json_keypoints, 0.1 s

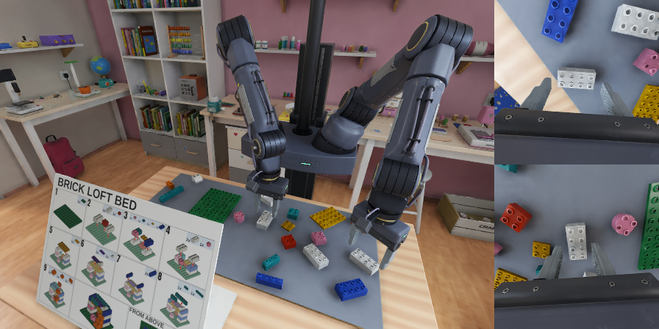R 452 -4 57, 0 0 -100, -7 -100 0, 45. L 499 281 56, 0 0 -100, -57 -82 0, 77. Base. Camera 994 162 557, -79 -33 -51, -39 92 0
{"right": {"points": [451.5, -4.0, 176.8, 454.0, 28.1, 56.8, 449.5, -36.3, 56.8]}, "left": {"points": [499.3, 281.4, 176.1, 471.3, 241.0, 56.4, 526.5, 320.8, 55.9]}, "base": [0.0, 0.0, 0.000]}

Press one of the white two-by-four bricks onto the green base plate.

{"right": {"points": [452.9, -5.2, 162.2, 455.4, 26.9, 42.2, 450.8, -37.5, 42.2]}}
